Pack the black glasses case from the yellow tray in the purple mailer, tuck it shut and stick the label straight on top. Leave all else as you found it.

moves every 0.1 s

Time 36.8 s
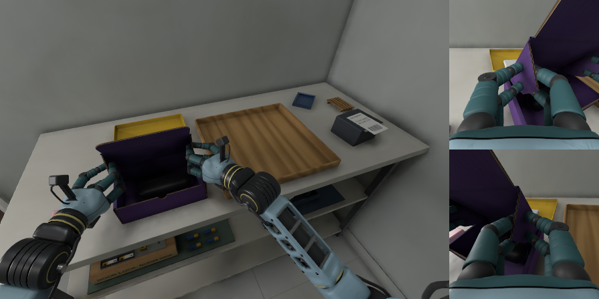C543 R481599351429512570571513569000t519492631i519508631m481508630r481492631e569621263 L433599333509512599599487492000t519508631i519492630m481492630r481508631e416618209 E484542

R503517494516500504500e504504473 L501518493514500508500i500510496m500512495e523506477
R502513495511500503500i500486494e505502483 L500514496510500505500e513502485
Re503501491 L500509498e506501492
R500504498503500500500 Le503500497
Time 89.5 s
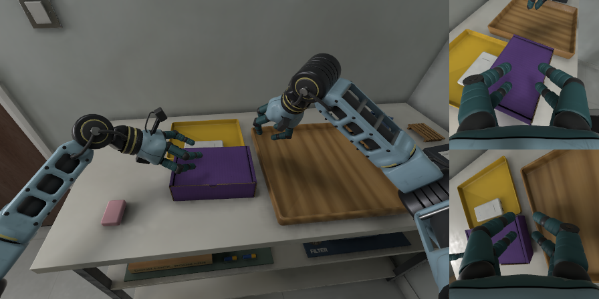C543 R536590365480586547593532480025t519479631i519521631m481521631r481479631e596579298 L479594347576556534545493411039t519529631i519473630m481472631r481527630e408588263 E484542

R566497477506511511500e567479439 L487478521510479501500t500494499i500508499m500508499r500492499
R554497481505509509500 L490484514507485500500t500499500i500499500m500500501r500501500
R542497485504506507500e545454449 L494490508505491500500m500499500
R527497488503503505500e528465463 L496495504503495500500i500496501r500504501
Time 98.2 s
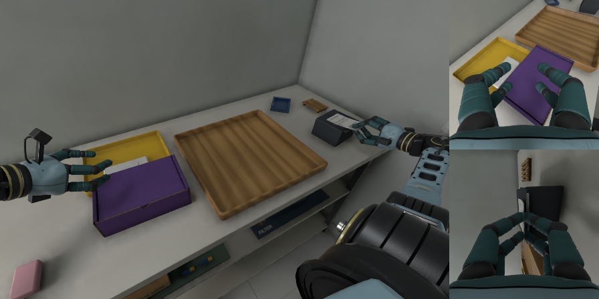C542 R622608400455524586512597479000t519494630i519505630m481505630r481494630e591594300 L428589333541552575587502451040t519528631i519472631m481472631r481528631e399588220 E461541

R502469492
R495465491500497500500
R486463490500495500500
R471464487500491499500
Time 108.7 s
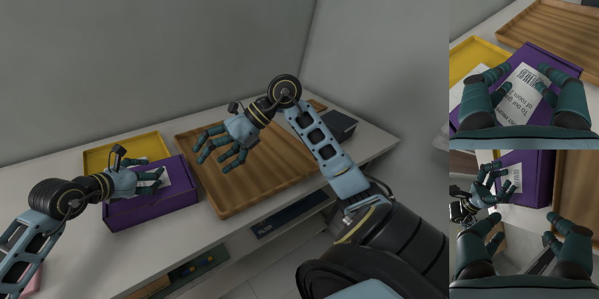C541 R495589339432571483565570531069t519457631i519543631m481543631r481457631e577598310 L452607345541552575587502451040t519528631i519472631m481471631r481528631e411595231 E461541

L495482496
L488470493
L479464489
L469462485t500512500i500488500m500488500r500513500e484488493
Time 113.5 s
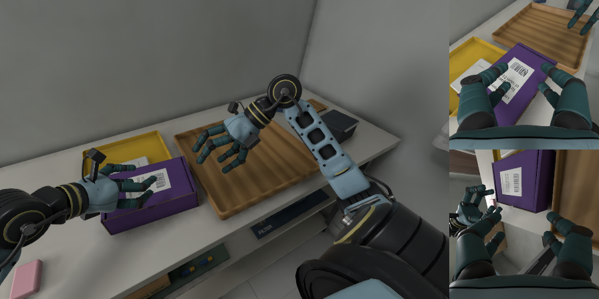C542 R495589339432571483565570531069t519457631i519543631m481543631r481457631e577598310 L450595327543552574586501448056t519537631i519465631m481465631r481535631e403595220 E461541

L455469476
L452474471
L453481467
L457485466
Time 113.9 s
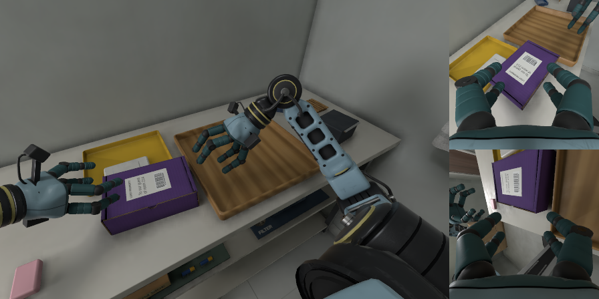C542 R495589339432571483565570531069t519457631i519543631m481543631r481457631e578598310 L435586318543552574586502448069t519543631i519457631m481458631r481543631e396590211 E461541

L466490470
L475494477
L486497487
hold
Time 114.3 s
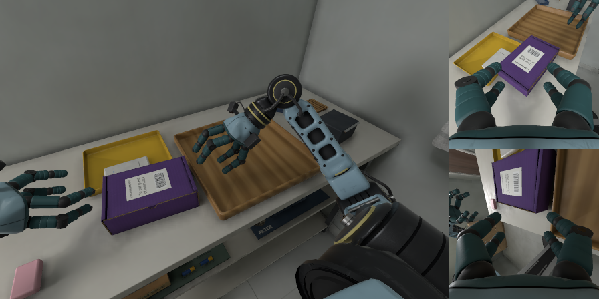C541 R495589340432571483565570531069t519457631i519543631m481543631r481457631e578598310 L427584311544552574586502448069t519543631i519457631m481457631r481543631e393588203 E461541

hold
hold
hold
L504500506498500499500
L508501517497501498500
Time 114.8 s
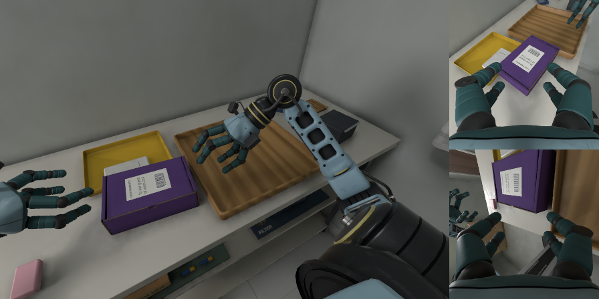C541 R495589340432571483565570531069t519457631i519543631m481543631r481457631e578598310 L427584312544552573586501448069t519543631i519457631m481457631r481543631e393588203 E461541

L515504532494502496500
L519506545492502495500
L523508552490502494500
L524510555490502494500
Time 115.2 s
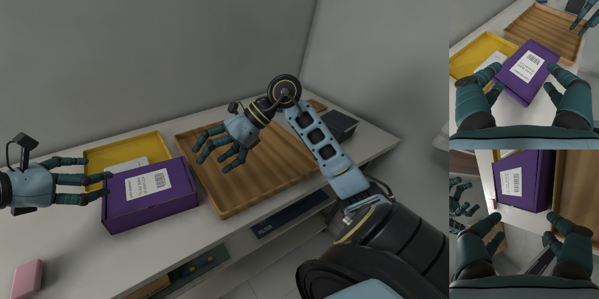C542 R495589339432571483565570531069t519457631i519543631m481543631r481457631e578598310 L432586325549556567584492446069t519543631i519457631m481457631r481543631e397586218 E461541

L525513555490502493500
L524516554490502493500
L524519554490502493500
L522522552490502494500
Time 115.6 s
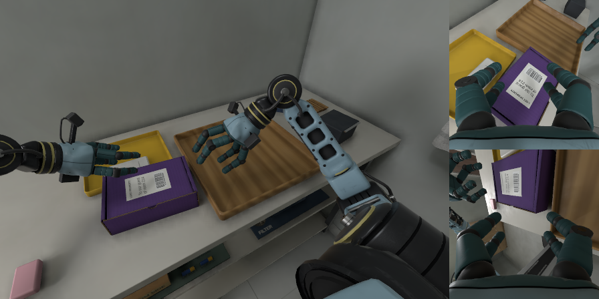C542 R495589339432571483565570531069t519457631i519543631m481543631r481457631e578598310 L440592343556559558581478445069t519543631i519457631m481457631r481543631e408581238 E461541

L521525544492501495500
L518527534494501496500
L513528521496500498500
L509528510
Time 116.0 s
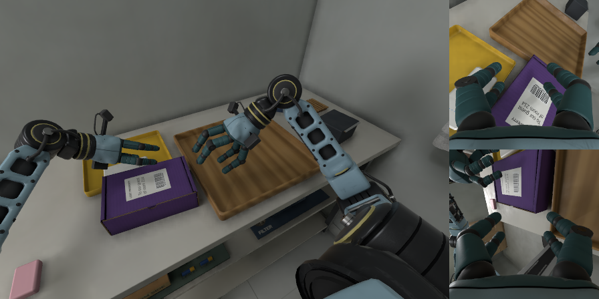C542 R495589339432571483565570531069t519457631i519543631m481543631r481457631e577598309 L447600356561561552578468446069t519543631i519457631m481457631r481543631e422573251 E461541

L506526500
L505521492
L505513485
L505506479
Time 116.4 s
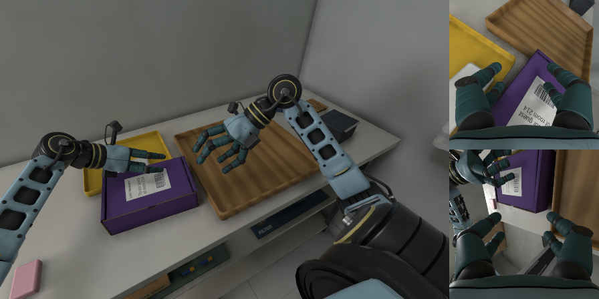C542 R495589339432571483565570531069t519457631i519543631m481543631r481457631e577598309 L449608355560561552578468447069t519543631i519457631m481457631r481543631e423577250 E461541

L505501475
L505500473e483523478
L505500472
L505499473m500501501
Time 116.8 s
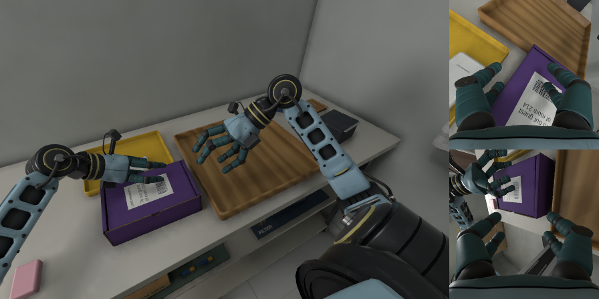C542 R495589339432571482565570531069t519457631i519543631m481543631r481457631e578598309 L450609349559561552579469447069t519543631i519457631m481456631r481543631e416585243 E461541

L504497477m500502501
L503494483
L500485490
L497475495501500500500
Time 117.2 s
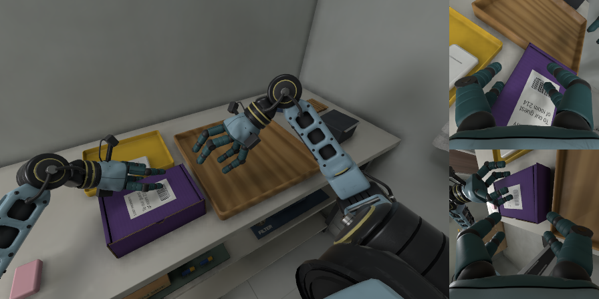C542 R495589339432571483565570531069t519457631i519543631m481543631r481457631e578598310 L452607342560561552579469447069t519543631i519457631m481456631r481543631e413588238 E461541

L490465494503500501500m500502500
L484459488506499503500
L475460477509499505500m500500499
L470463467511499507500
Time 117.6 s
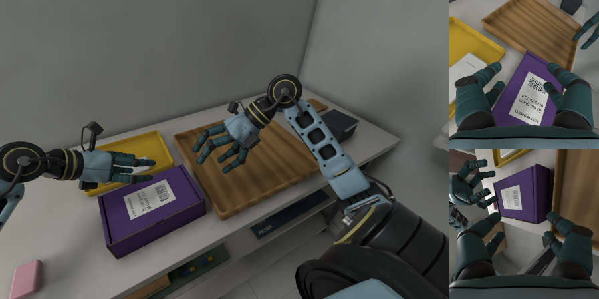C542 R495589339432571482565570531069t519457631i519543631m481543631r481457631e577598309 L447595339557560556580474446069t519543631i519457631m481458631r481543631e407585235 E461541

L467471458512499508500m500499500
L467477453513499508500
L468484448513499508500
L471489448513499508500
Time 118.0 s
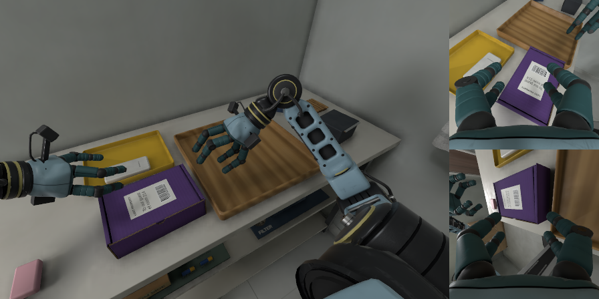C542 R495589339432571482565570531069t519457631i519543631m481543631r481457631e578598310 L436586325551556566583490445069t519543631i519457631m481457631r481543631e397586219 E461541

L476493454510499507500e487509449
L482496465508500505500e493507461
L490498479
L495500490
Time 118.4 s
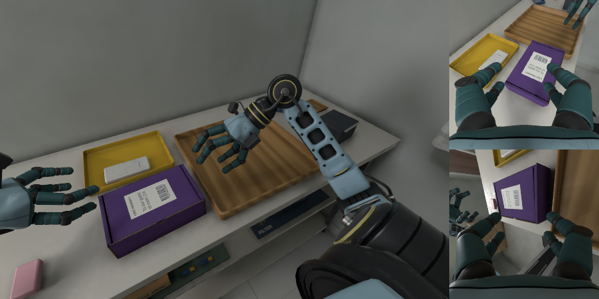C541 R495589340432571483565570531069t519457631i519543631m481543631r481457631e578598310 L429584312546552572584501445069t519543631i519457631m481457631r481543631e394589205 E461541

hold
hold
hold
hold
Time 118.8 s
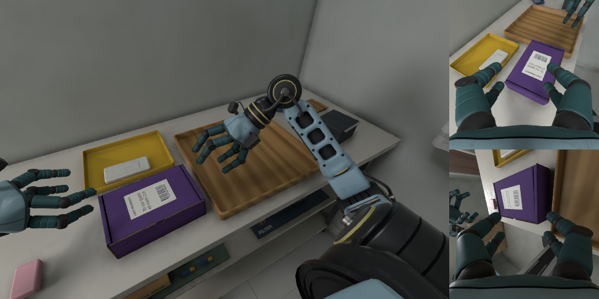C542 R495589339432571483565570531069t519457631i519543631m481543631r481457631e578598310 L428584311547552572583501445069t519543631i519457631m481457631r481543631e394589204 E461541

hold
hold
hold
hold
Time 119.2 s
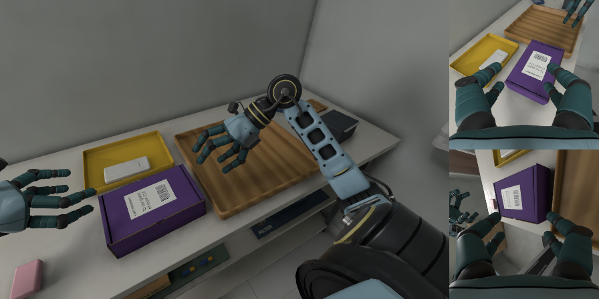C542 R495589339432571483565570531069t519457631i519543631m481543631r481457631e578598310 L428584312547552572583501445069t519543631i519457631m481457631r481543631e394589204 E461541

hold
hold
hold
hold
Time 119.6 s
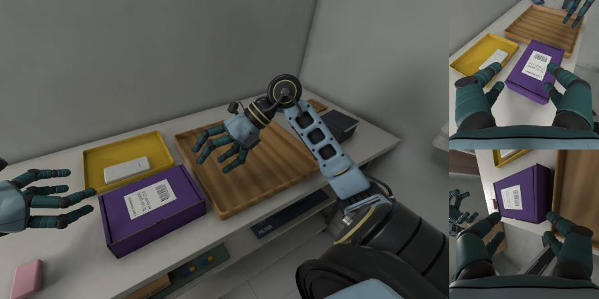C542 R495589339432571483565570531069t519457631i519543631m481543631r481457631e578598310 L428584312547552572583501445069t519543631i519457631m481457631r481543631e394589204 E461541

done
